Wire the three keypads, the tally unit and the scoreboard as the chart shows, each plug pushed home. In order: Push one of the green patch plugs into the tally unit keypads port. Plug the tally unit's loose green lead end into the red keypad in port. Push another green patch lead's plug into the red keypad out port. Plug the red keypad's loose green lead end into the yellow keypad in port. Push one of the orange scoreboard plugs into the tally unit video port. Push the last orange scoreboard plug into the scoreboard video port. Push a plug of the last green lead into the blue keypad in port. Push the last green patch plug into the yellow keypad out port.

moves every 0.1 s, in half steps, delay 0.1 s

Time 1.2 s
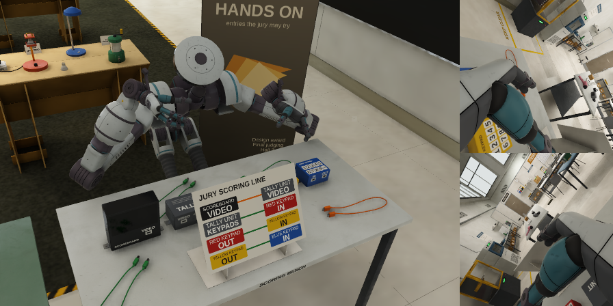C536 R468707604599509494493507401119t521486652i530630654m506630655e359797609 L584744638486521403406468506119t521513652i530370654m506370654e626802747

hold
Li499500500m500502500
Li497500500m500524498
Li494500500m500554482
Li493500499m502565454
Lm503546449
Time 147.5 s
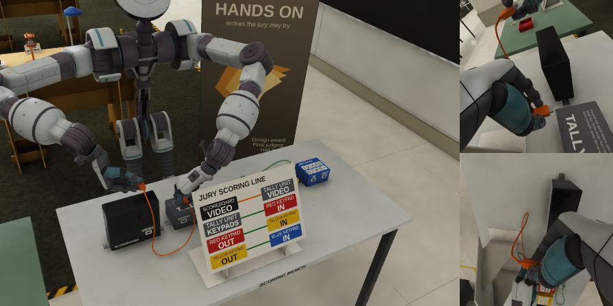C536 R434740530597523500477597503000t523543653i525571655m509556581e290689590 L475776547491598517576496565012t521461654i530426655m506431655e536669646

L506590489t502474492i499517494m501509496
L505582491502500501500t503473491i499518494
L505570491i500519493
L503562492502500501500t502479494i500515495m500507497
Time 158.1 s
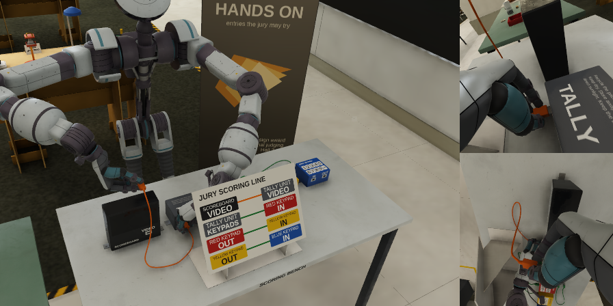C536 R434740530597523500477597503000t523543653i524571655m509555582e290689590 L476806547485597518581502559011t520460654i529426655m505430655e535699642

L505500491
L506500489t503479494i500515495m501508496
L504500493t503480494
hold
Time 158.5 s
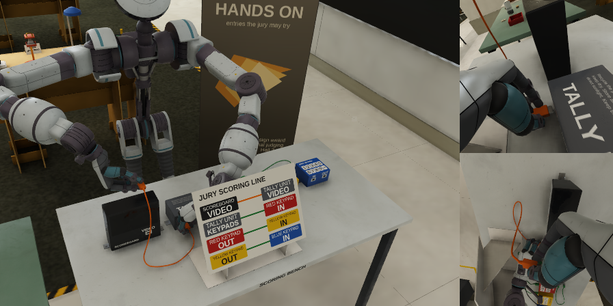C536 R434740530597523499477597503000t523543653i524571655m509555582e290689590 L477806545485597518581502559012t521461654i530426655m505431655e534700641

hold
hold
hold
hold
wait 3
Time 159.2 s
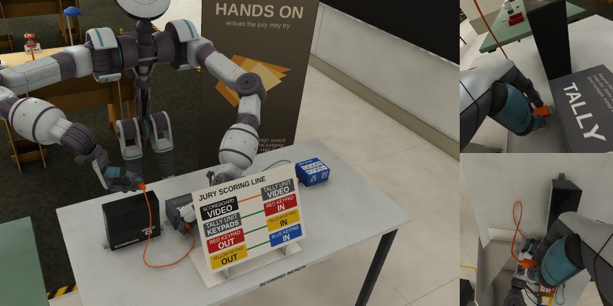C536 R434740530597523499477597503000t523543653i524571655m509555582e290689590 L477806545485597518581502559012t521461654i530426655m505431655e533700641

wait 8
L497504501
L494504504503500499500
L494504506
L494500506
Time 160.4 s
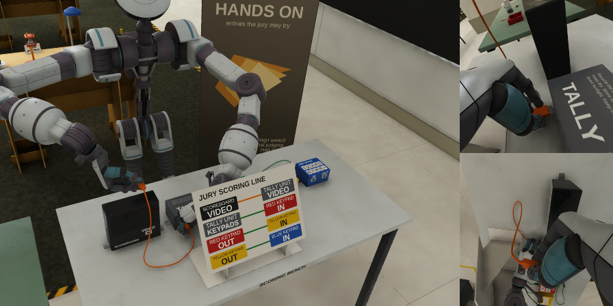C536 R434740530597523499477597503000t523543653i524571655m509555582e290689590 L476806546485597519581501559012t521461654i530426655m505431655e533701641

L496502507
L495500509
L497500509
L494500511t503477493i499516495
